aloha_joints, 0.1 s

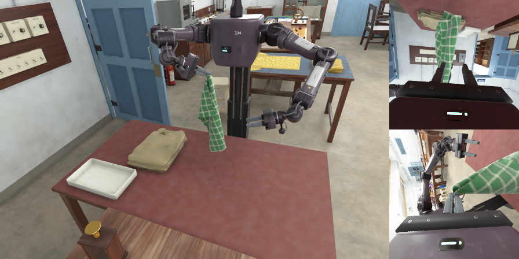R joints 100 30 -93 70 -72 67 -64, 508 -14 541, -44 76 -47, 24 -41 -88, 2. L joints 50 65 -76 85 -22 51 44, 528 197 318, 20 -94 -26, 98 21 0, 40. Torso joints 933. Base. Camera 1503 364 932, -75 -36 -55, -39 92 -7
[0.879, 1.139, -1.328, 1.476, -0.378, 0.896, 0.771, 0.37, 1.752, 0.515, -1.617, 1.220, -1.263, 1.176, -1.118, 0.02, 0.933, 0.000, 0.000, 0.000]

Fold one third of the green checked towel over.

[0.879, 1.139, -1.328, 1.476, -0.379, 0.896, 0.771, 0.37, 1.748, 0.517, -1.611, 1.225, -1.261, 1.170, -1.114, 0.00, 0.933, 0.000, 0.000, 0.000]
